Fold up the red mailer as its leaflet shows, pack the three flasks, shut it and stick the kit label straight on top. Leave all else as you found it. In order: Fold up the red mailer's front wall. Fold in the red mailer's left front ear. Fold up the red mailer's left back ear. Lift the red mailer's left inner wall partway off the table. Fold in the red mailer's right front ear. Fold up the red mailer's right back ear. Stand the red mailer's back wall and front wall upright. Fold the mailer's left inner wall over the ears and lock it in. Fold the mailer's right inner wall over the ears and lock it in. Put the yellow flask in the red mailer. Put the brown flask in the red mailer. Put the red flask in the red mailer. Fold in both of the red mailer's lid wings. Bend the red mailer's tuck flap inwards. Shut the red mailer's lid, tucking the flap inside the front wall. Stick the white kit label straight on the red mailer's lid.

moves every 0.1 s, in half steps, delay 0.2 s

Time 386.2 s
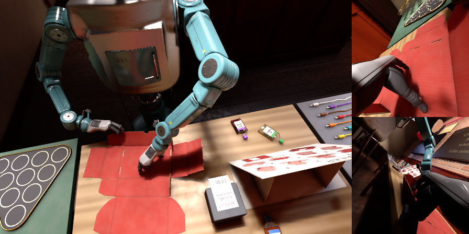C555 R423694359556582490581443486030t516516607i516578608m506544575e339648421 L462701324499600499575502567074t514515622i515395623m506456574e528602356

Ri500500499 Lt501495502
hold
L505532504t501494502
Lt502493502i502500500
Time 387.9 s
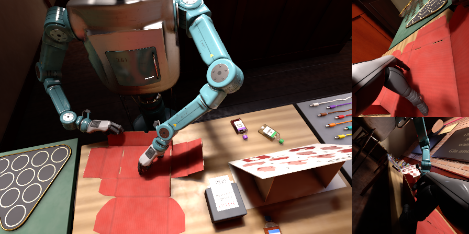C555 R422694359557582490581443486030t516516607i516578607m506544575e339648420 L462701323497600497575504567075t515518619i516399625m506456574e535610360

Le510552524
Lt499498501i501510502e508556528
Le505560532
Le500562535
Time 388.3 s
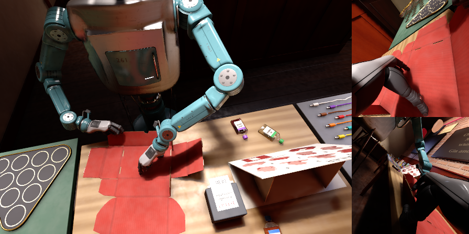C555 R422694359556582490581443486030t516516607i516578607m506544575e339648420 L462701323497600497574505567075t515518619i515400625m506456574e540620366

Le498564539
Le493566542
Li502510502e486566543
Le479564546
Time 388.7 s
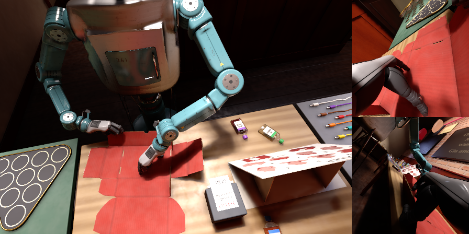C555 R422694359557582490581443486030t516516607i516578607m506544575e339648420 L461701323496600497574505567075t515518619i515400625m506456574e541632374

Le473564549
Le466562549
Le460560550
Lt499498501e451558551
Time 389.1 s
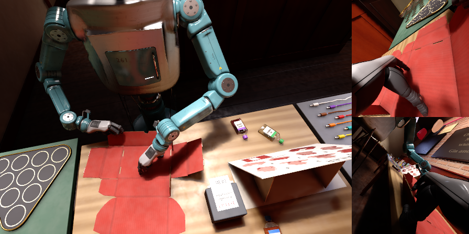C555 R422694359556582490581443486030t516516607i516578607m506544575e339648420 L462701323497600497574505567075t515518619i515400625m506456574e538645384

Le444554550
Le438548549
L507532508e442538542
Le461522524
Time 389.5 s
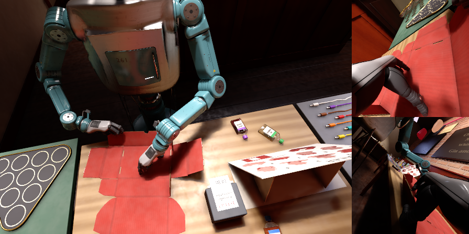C555 R422694359556582490581443486030t516516607i516578607m506544575e339648420 L462701323497600497574505567075t514518619i515400625m506456574e528656395

Li502511502
hold
hold
hold
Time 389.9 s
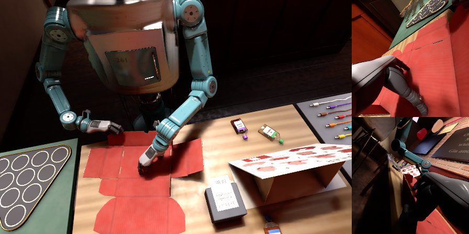C555 R422694359557582490581443486030t516516607i516578607m506544575e339648420 L462701323497600497574504567075t515518619i516399625m506456574e523658398

Re507506508
Re527520521
Re543530532
Re554534535
Re559534532
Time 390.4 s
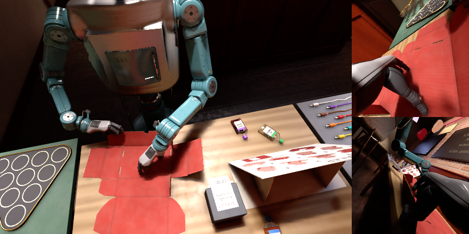C555 R422694359557582490581443486030t516516607i516578607m506544575e344652424 L462701323497600497574504567075t514518619i516399625m506456574e523658398

Re564532529
Re564528524
hold
Re516506504
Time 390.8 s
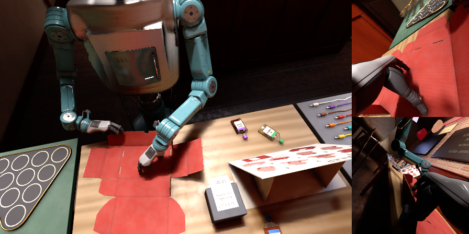C555 R422694359557582490580442486030t516516607i516578607m506544575e357658430 L462701323497600497574504567075t514518619i516399625m506456574e523658398

L507532508
Lt500498501
hold
hold
